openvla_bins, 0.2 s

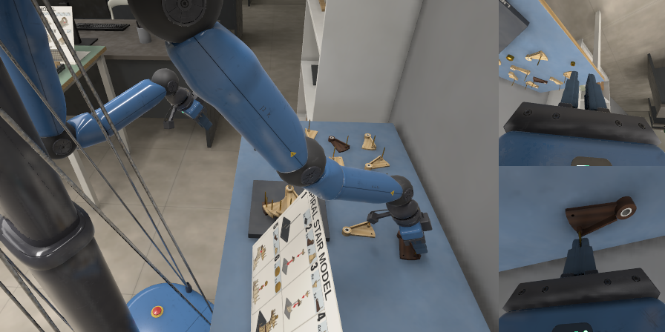R 467 223 924, 50 73 46, 22 -62 75, 3. L -148 -142 1135, 40 42 82, -69 -45 57, 16. Base. Camera 1544, -2 -77 -64

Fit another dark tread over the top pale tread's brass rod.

127 118 120 128 128 128 0 128 128 128 128 128 128 43 128 128 128
